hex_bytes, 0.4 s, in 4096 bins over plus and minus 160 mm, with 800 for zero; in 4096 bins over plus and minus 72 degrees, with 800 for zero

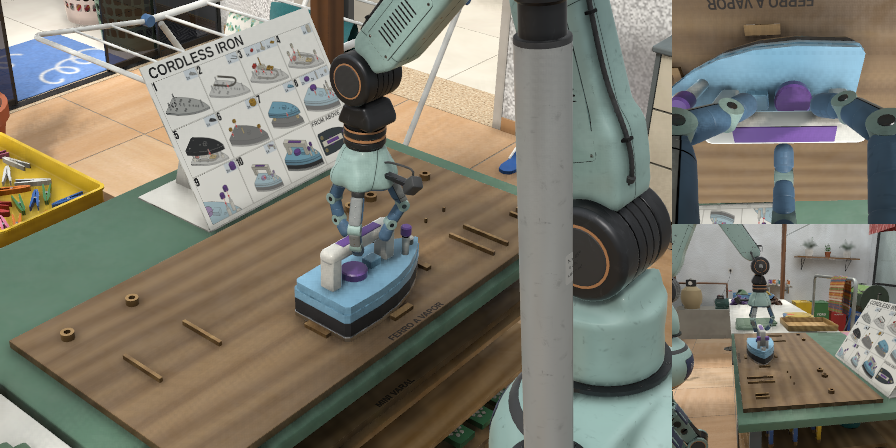R 39 773 1294, 0 100 0, -96 0 -29, 49, tips 0 -33 146, 28 16 146, -28 16 147. Base. Camera 912, 0 50 86, 100 0 0

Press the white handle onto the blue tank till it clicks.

7548667408077FF800A9C800800800800800800800800800800800800
